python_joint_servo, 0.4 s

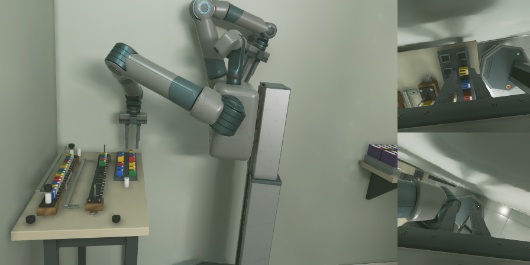R joints 155 -8 16 132 9 92 77, -7 -306 416, 33 -6 -94, -83 -49 -26, 30. L joints 114 -4 -118 98 -68 57 16, 503 -127 61, 1 -4 -100, -96 -28 0, 37. Torso joints 687. Base. Camera 106 1353 545, 5 -97 -25, -99 -8 9
right.servo_j([2.706, -0.137, 0.274, 2.305, 0.149, 1.599, 1.350])
right.gripper.move(0.030)
left.servo_j([1.995, -0.073, -2.067, 1.712, -1.180, 0.992, 0.281])
left.gripper.move(0.037)
torso.move(0.687)
base.move(0.000, 0.000, 0.000)

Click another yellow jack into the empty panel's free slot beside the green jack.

left.servo_j([1.995, -0.068, -2.069, 1.719, -1.185, 0.987, 0.283])
